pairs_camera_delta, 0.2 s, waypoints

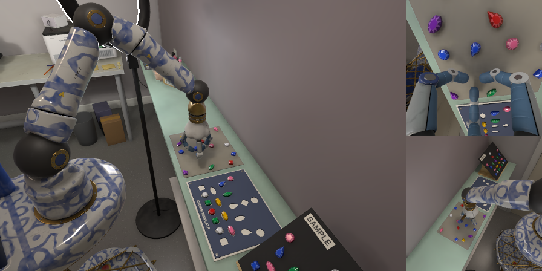R -22 65 901, -1 80 59, 93 22 -28, 23, tips 0 -20 133, 17 9 133, -17 10 133. Base. Camera 1467, 1 -80 -60

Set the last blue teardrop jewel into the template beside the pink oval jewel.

position x=-5 y=-16 z=+26 rotation rx=+0.4 ry=+11.6 rz=+8.6 grip=-1 thumb thumb_x=+0 thumb_y=+0 thumb_z=+0 index index_x=-1 index_y=+0 index_z=-1 middle middle_x=+0 middle_y=+0 middle_z=+0 | base forward=+0 left=+0 turn_left=+0.0
